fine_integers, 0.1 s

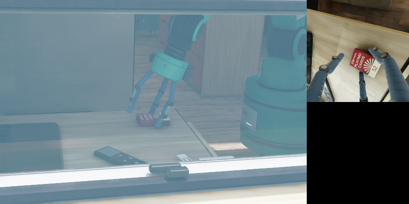R 671 369 24, 38 0 -93, -46 -87 -19, 93. Camera 960 1654 519, -22 -92 -32, -97 22 4
67054,36913,2382,-28847,7746,-5610,9338

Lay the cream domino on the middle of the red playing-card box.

66833,36926,2871,-28852,7748,-5607,9335
